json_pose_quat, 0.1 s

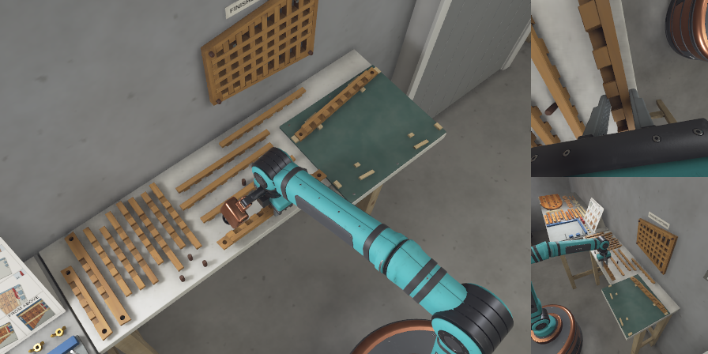R 701 -3 52, 0 0 -100, -99 12 0, 29. Camera 268 433 1419, 33 -32 -89, -70 -71 -1
{"arm": {"position": [0.701, -0.003, 0.052], "rotation": [0.001, -0.663, 0.749, 0.000], "gripper": 0.029}}

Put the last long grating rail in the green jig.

{"arm": {"position": [0.688, -0.043, 0.090], "rotation": [0.001, -0.657, 0.754, 0.000], "gripper": 0.000}}
